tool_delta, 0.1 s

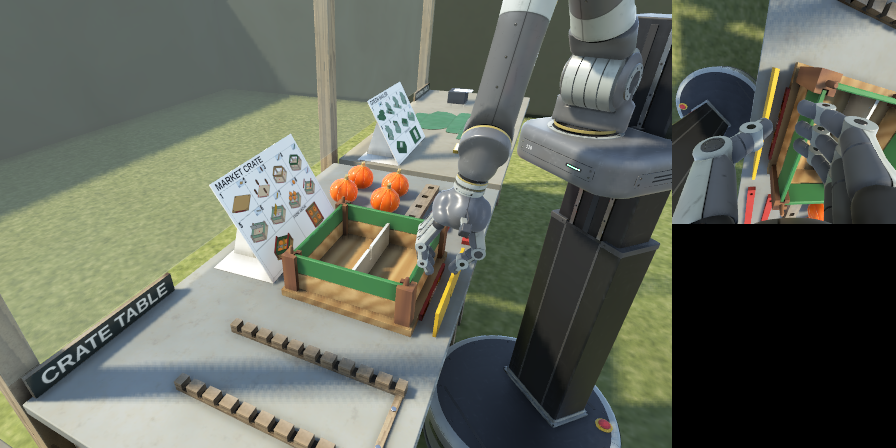R 222 522 722, -16 99 4, -95 -17 25, 30, tips 0 -28 176, 30 26 178, 0 26 178, -30 26 178. Base. Camera 677, -1 51 86, 100 2 0

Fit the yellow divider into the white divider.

R503481528499495521499t500499500i500501500m500500500r500500500 B500500500
